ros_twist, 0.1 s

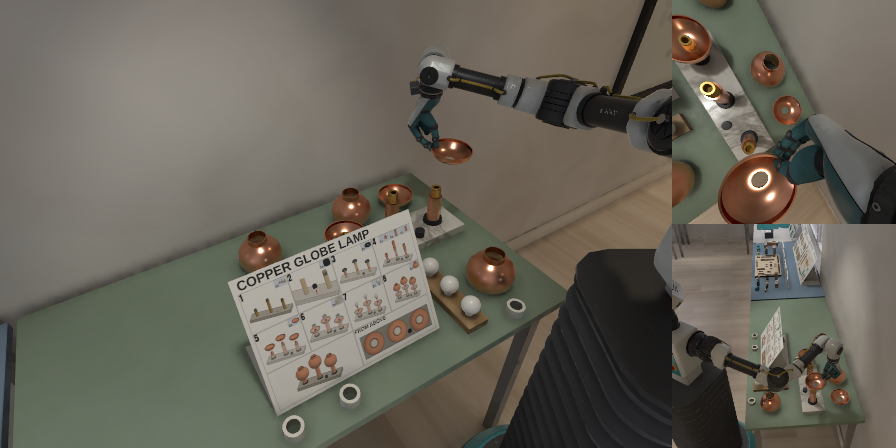R 326 -638 257, -47 31 -82, 69 -45 -57, 0, tips 15 39 124, 24 51 125, 6 51 125, -10 43 56, -22 42 51. Base. Camera 505 428 857, 7 -77 -64, -100 -6 -5

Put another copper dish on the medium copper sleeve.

twist: {linear: {x: 0.054, y: 0.035, z: -0.076}, angular: {x: 0.00, y: -0.01, z: -0.04}}
gripper: {position: 0.000}
thumb: {thumb_x: 0.000, thumb_y: 0.000, thumb_z: 0.000}
index: {index_x: 0.000, index_y: 0.000, index_z: 0.000}
middle: {middle_x: 0.000, middle_y: 0.000, middle_z: 0.000}
ring: {ring_x: 0.000, ring_y: 0.000, ring_z: 0.000}
little: {little_x: 0.000, little_y: 0.000, little_z: 0.000}
cmd_vel: {linear: {x: 0.000, y: 0.000}, angular: {z: 0.00}}
